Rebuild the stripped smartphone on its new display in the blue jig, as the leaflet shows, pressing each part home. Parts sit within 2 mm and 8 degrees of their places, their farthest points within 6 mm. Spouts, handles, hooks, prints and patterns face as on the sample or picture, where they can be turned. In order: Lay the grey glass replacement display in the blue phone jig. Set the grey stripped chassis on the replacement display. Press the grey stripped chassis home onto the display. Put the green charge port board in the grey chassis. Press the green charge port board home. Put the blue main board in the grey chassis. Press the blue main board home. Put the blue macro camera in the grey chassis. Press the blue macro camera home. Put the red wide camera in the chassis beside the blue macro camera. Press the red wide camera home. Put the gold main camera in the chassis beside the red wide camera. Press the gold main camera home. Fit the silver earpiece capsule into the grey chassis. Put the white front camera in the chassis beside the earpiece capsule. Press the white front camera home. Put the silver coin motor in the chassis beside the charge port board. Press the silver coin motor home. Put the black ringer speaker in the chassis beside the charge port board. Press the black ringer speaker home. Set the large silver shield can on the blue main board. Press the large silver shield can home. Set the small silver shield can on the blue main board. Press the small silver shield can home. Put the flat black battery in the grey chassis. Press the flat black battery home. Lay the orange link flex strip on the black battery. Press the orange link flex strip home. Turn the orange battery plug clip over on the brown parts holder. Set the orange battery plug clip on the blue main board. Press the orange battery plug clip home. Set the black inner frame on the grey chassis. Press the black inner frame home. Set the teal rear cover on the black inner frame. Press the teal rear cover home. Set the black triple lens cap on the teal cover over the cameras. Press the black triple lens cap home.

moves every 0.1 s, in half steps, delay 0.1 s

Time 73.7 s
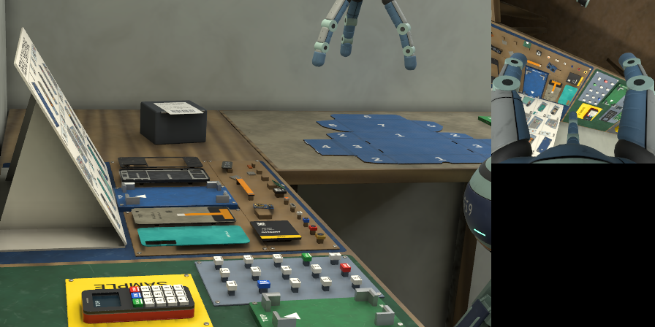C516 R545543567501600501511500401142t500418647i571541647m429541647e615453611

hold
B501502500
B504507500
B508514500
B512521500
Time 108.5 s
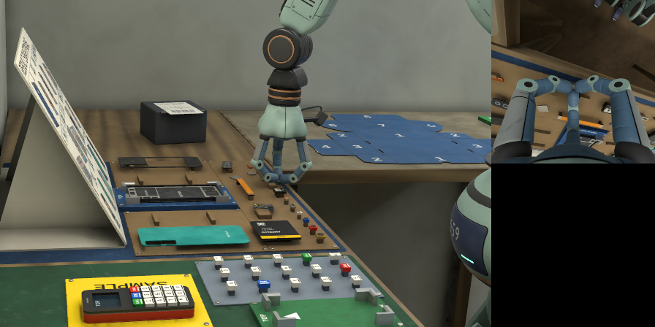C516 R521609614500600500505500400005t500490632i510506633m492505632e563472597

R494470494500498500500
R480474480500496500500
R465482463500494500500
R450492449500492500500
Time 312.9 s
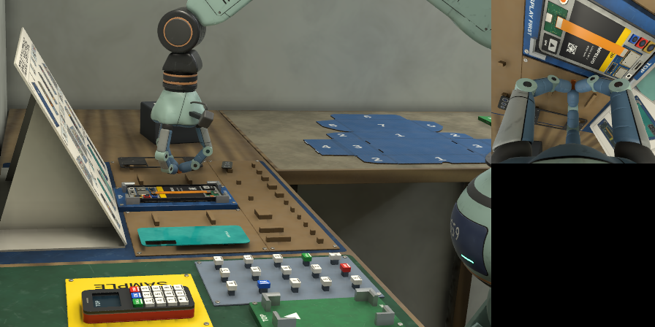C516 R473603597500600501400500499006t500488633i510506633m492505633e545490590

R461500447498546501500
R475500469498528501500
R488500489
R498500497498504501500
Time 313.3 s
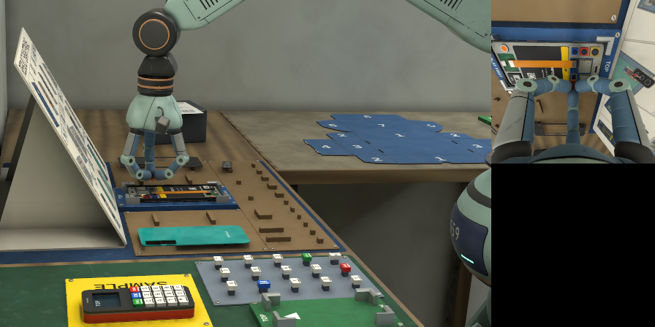C516 R465603586500600500404500529006t500488633i510506633m492505633e540497584

hold
hold
hold
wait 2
R499506503502494499500
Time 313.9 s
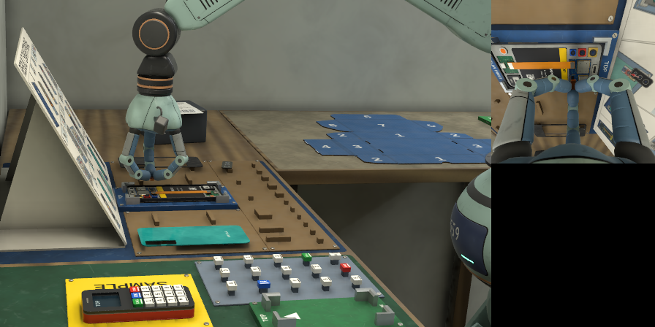C516 R465603586500600500404500529006t500488633i510506633m492505633e540497584

R499512503502490499500
R499514503500490500500
R499512503500492500500
R500510500
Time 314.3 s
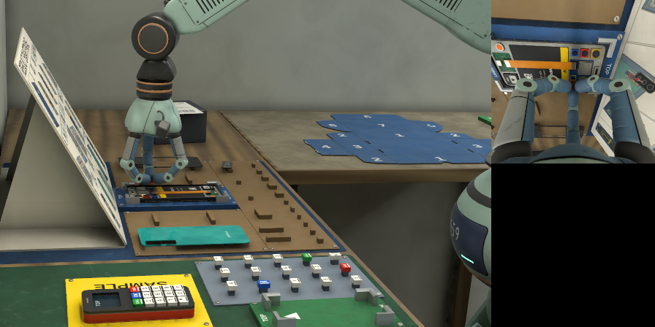C516 R465605587500600500403500523006t500488633i510506633m492505633e539498585

R500508500
R500506500
hold
hold
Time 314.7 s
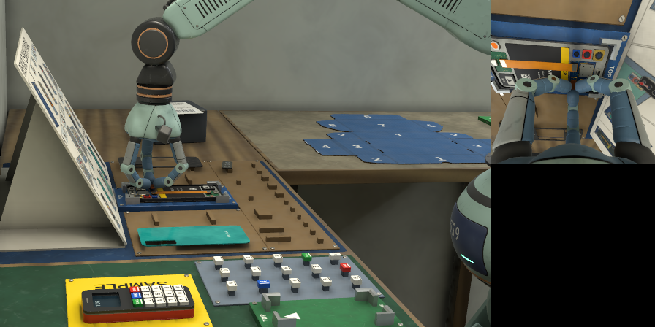C516 R465607587500600500403500522006t500488633i510506633m492505633e539499585

hold
Rt500501500i499499499m501500500
Rt500501500i499500500m501500500
Rt500498500i502501500m498501500
Rt500495500i504502500m496502500
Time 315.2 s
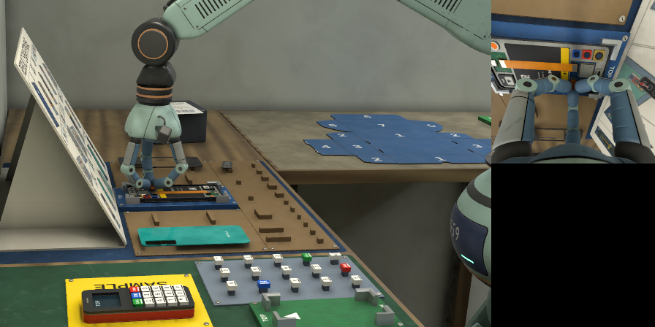C516 R465607587500600500403500522006t500489633i510507633m492505633e539499585

Rt500496500m495503500
Ri502501500
hold
hold
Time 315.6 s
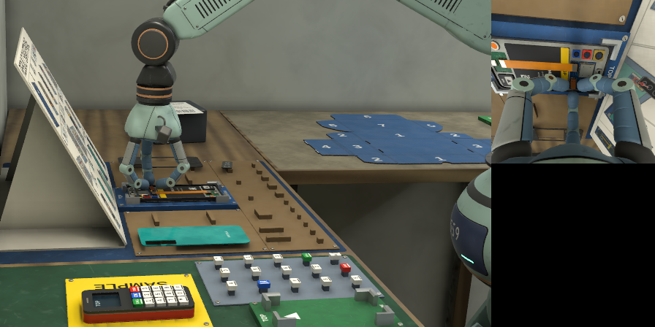C516 R465607587500600500403500522015t500484633i513508633m487508633e539499585

hold
hold
R500484500t500489500i510505500m490506500
R500468500t500482503i520511508m480512508
R503468493497496499500t500478511i525514514m475514514
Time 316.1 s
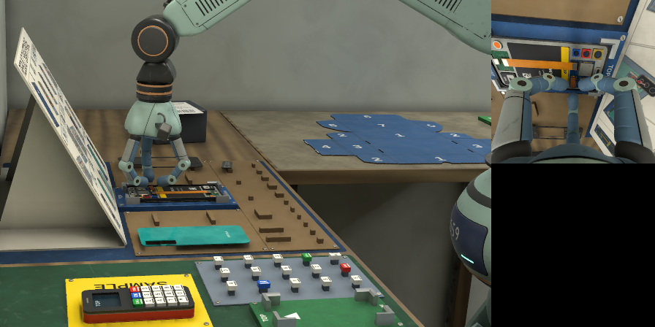C516 R465604587500600500403500522033t500475634i521512635m479512635e540497585

R507480486493492497500t500479513
R515484471487484494500
R521486458481478493500
R520490461483480492500
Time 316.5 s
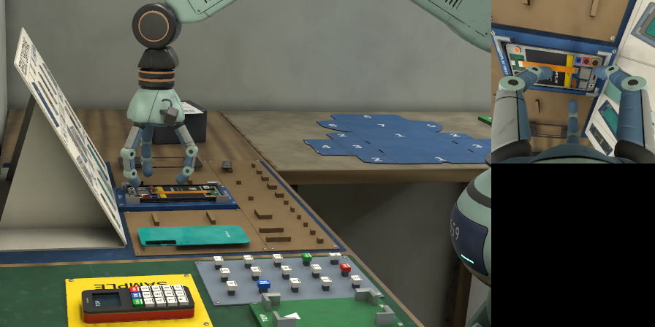C516 R468600581504600491401505511075t500455647i539523647m461523647e541495584

R515496471486484493500
R508500483492490495500
hold
hold
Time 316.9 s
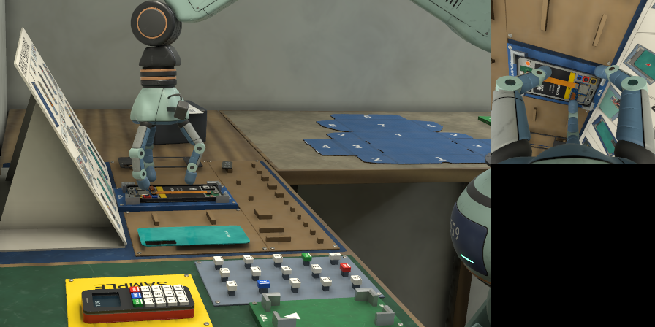C516 R470599576508599486400509503076t500454647i540523647m460523647e541495584

hold
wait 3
R500506500497500499500
R500510500
R500510500
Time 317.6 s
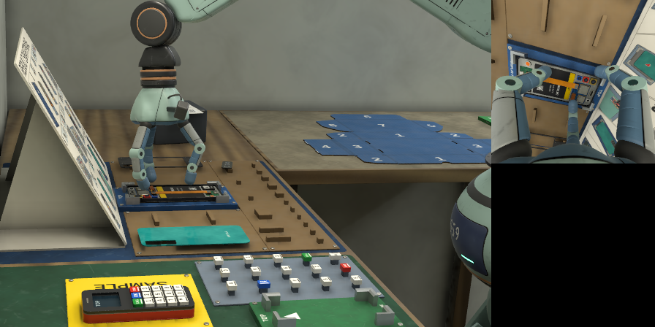C516 R470599576508599485400509503076t500454647i540523647m460523647e541496584

R502508499
R502506499
R500506500
R500504500500502500500
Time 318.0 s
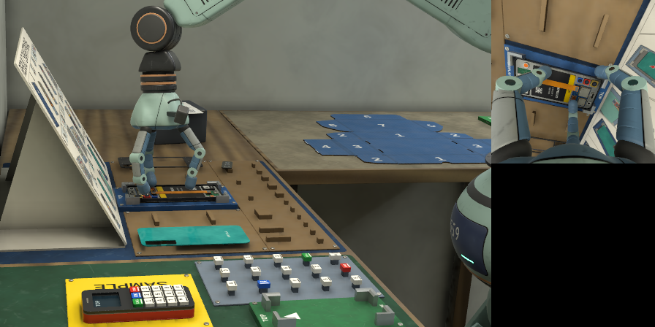C516 R470601576508598485400509503076t500454647i540523647m460523647e541496584

R499504498499504498500
R499502498499504498500
R499502498500506500500
hold
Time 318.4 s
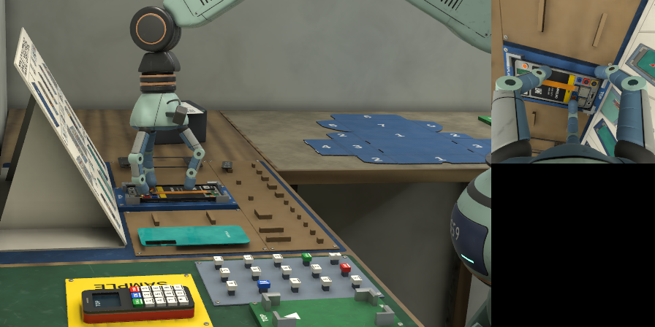C516 R470601576508598484401509505075t500454647i540523647m461522646e540497584

R500504500
R500504500499502498500
R500508500
R500516500m499501501
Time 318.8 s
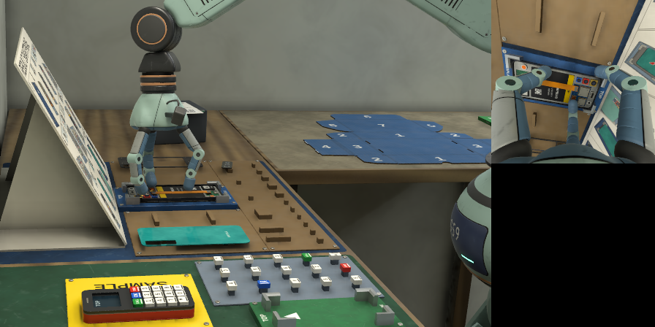C516 R470601576508599485401509507075t500454647i540523647m461522646e540497584

R502524499
R501530497
R502534496
R504534495m496503503
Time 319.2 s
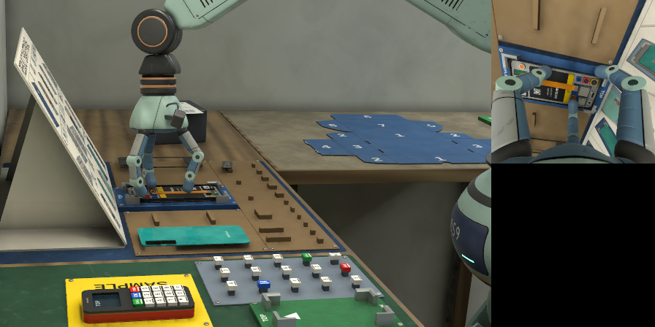C516 R469603577506599486401508508073t500454647i540523647m463521644e540497584

R506534494m495505505
Rm494505506
R506530494m493506506
R506520494m492507507
